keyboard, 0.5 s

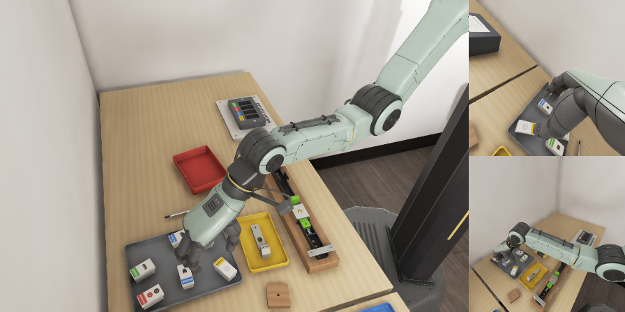R -38 668 411, 0 100 0, -86 0 -52, 67, tips 20 13 149, 31 98 150, 8 99 150, -13 48 80. Base. Camera 776, 1 68 74, 100 -1 0

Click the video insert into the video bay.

> a11 f28 s4 q5 x4 index 0 -1 0 ring -1 0 0
